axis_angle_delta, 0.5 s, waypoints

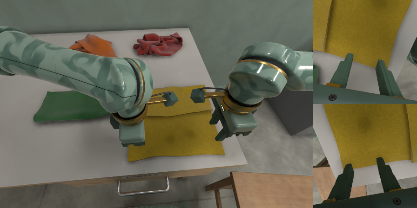R 376 -172 860, -2 0 -100, 100 8 -2, 40. L 361 51 861, 5 0 -100, -99 -9 -5, 40. Base. Head 0 54. Camera 200 0 1228, 58 0 -81, 0 -100 0

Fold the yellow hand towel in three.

right position: -4.1 -0.1 -1.3; rotation: -0.11 0.99 0.00 2.9
left position: -3.9 -0.2 -1.3; rotation: -0.07 1.00 0.07 2.2
base: 0.0 -0.1 0.0
head: 0.0 0.1
